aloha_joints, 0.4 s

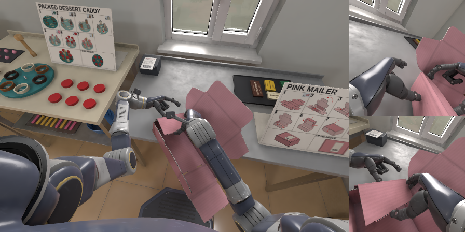R joints -5 10 -38 105 -14 -77 61, 439 34 851, 8 34 -94, 98 -19 1, 84, tips 30 -6 122, 23 96 123, 6 88 125, -10 41 66, -22 39 59. L joints 6 28 17 54 60 -90 -23, 517 103 823, -36 -83 -42, -92 38 4, 95, tips 24 4 125, 24 -106 124, 6 -106 125, -10 -41 66, -21 -39 59. Torso joints 580. Base. Head 10 57. Camera 103 14 1428, 54 10 -84, 18 -98 0
[0.108, 0.495, 0.297, 0.947, 1.054, -1.571, -0.396, 0.99, 0.024, 0.004, 0.125, 0.024, -0.106, 0.124, 0.006, -0.106, 0.125, -0.010, -0.041, 0.066, -0.021, -0.039, 0.059, -0.086, 0.182, -0.659, 1.838, -0.249, -1.340, 1.062, 0.87, 0.030, -0.006, 0.122, 0.023, 0.096, 0.123, 0.006, 0.088, 0.125, -0.010, 0.041, 0.066, -0.022, 0.039, 0.059, 0.580, 0.000, 0.000, 0.000, 0.182, 0.986]

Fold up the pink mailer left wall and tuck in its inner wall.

[0.103, 0.475, 0.303, 0.968, 1.058, -1.557, -0.388, 1.00, 0.016, 0.011, 0.123, 0.024, -0.106, 0.124, 0.006, -0.106, 0.125, -0.010, -0.041, 0.065, -0.021, -0.039, 0.059, -0.114, 0.196, -0.665, 1.913, -0.182, -1.458, 1.032, 0.34, 0.017, 0.030, 0.123, 0.023, 0.075, 0.125, 0.006, 0.075, 0.124, -0.010, 0.041, 0.063, -0.020, 0.039, 0.056, 0.580, 0.000, 0.000, 0.000, 0.182, 0.986]
